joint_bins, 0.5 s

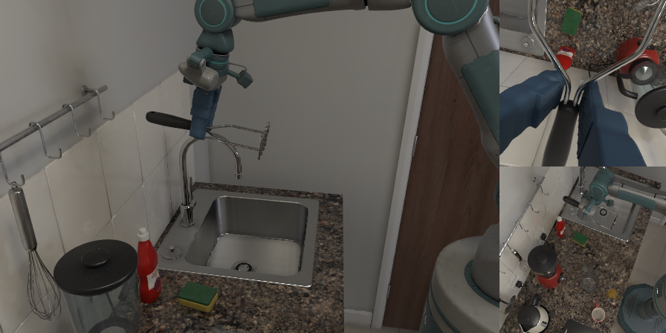R joints 6 26 75 0 66 -2, 675 -66 540, 22 -2 -97, 7 100 -1, 19. Torso joints 450. Camera 414 743 873, 17 -88 -44, -98 -18 0

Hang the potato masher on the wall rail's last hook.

124 165 54 128 161 133 1 128
